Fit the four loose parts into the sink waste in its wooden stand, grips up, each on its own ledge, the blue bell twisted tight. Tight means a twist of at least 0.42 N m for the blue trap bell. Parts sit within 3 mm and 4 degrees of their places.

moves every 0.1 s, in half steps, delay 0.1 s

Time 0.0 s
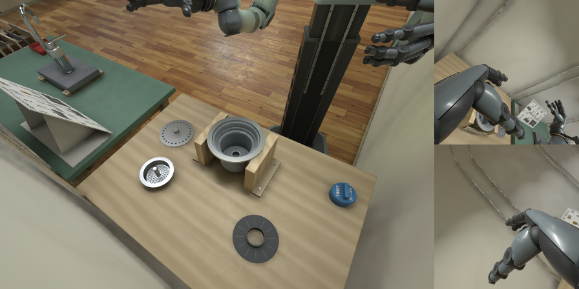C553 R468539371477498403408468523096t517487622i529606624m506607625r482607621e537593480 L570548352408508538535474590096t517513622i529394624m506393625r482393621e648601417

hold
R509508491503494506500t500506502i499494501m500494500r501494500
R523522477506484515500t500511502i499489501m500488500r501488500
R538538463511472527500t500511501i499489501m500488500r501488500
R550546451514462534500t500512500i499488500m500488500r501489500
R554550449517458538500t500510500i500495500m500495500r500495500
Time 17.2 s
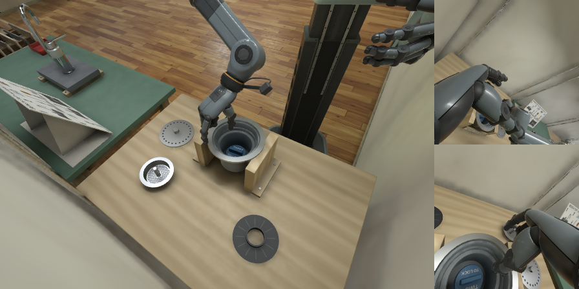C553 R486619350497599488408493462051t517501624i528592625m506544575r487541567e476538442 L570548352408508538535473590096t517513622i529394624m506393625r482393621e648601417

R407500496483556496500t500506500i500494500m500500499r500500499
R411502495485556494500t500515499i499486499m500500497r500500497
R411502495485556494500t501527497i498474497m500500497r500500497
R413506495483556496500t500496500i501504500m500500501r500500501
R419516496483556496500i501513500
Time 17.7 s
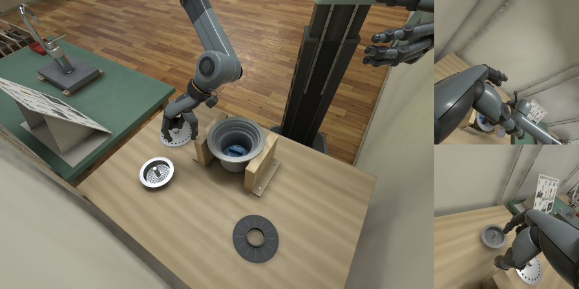C553 R460619349493597475401497515018t517523623i526570624m506544572r487540564e477542440 L570548352408508538535473590096t517513622i529394624m506393625r482393621e648601417

R425534495485556496500e512540466
R433558494485556496500e519552457
R443574495485554496500e526562454
R451584498486550498500e532564452
R462576499488540500500
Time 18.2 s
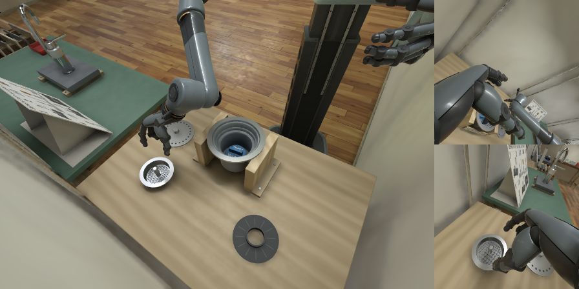C553 R441633348483593468422507562045t517505624i527588625m506544575r487540566e483556429 L570548351408508538535473590096t517513622i529394624m506393625r482393621e648601417

R478558499492526499500
R492534499496514501500
R500514498
R500502498
R500500500
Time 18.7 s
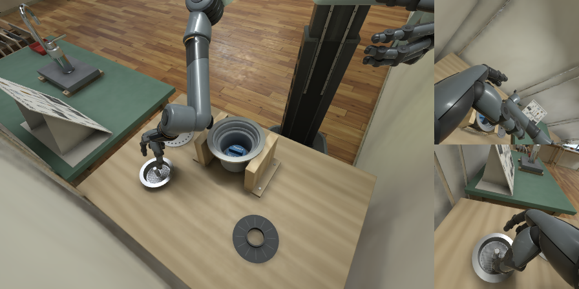C553 R436644347477592467434511575045t517505624i527588625m506544575r487540566e487562424 L570548351408508538535473590096t517513622i529394624m506393625r482393621e648601417

hold
R499508496t500503500i500494500
R497524488498500500500t500508500i499489500
R496536486t500509500i499488500
R499542492t500508500i499488500
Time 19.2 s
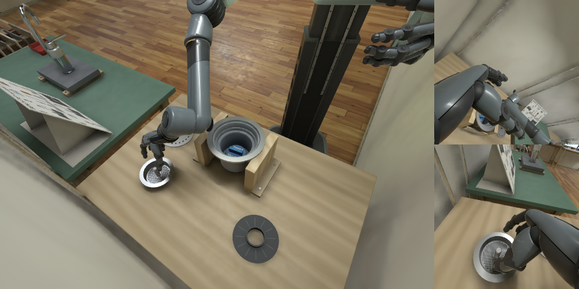C553 R436648346477591466434511574037t517509624i527581625m506544575r487540566e490565420 L570548352408508538535474590096t517513622i529394624m506393625r482393621e648601417

R499536496t500507500i499488500
R500524500t500507500i499488500
R500512502t500507500i499488500
R500506502t500510500
Rt500512500i500494500
